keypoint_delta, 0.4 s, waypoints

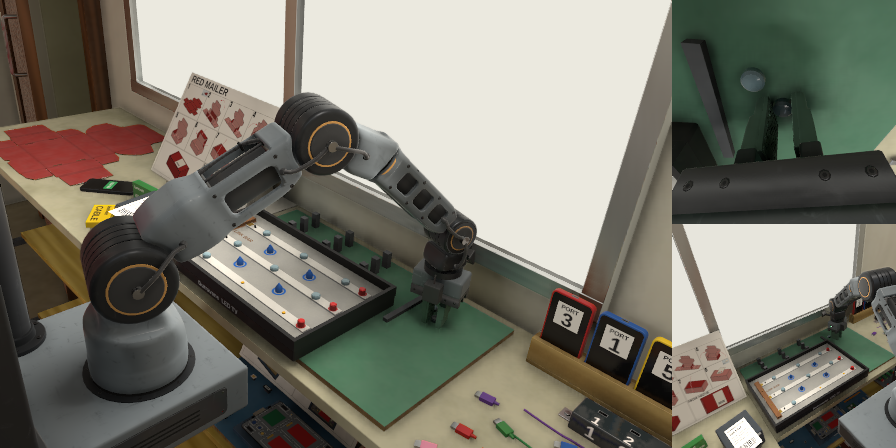R 232 673 923, 0 100 0, 86 0 -52, 17. Base. Camera 698, 3 47 88, 100 -6 0

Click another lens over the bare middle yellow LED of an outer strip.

R496480502513500489485500506 B500500500
